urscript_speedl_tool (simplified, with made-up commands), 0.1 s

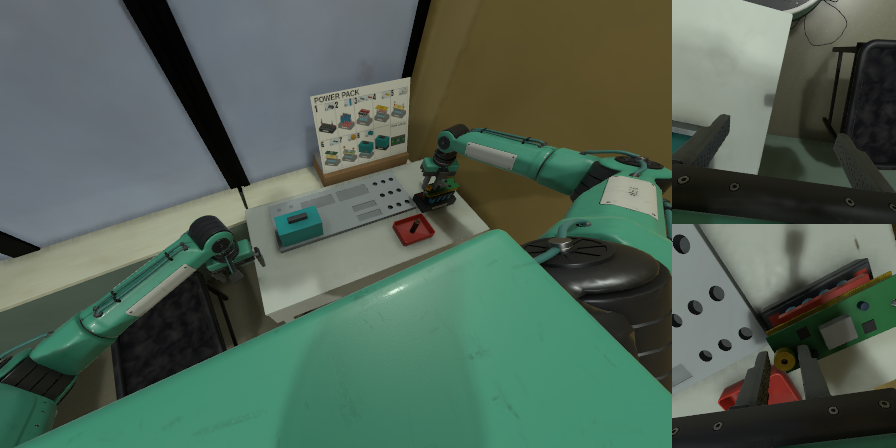R 360 636 597, 0 100 -1, 100 0 3, 29. L -284 648 260, 0 100 0, -91 0 -41, 110. Base. Camera 1493, 0 83 55, 100 0 0

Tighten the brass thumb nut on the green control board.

right: speedl(in_tool([-0.003, 0.000, 0.004, 0.00, 0.00, 0.00]), a=5)
right: rq_move(187)
left: speedl(in_tool([0.000, 0.000, 0.000, 0.00, 0.00, 0.00]), a=5)
left: rq_move(0)
set_base([0.000, 0.000, 0.00])
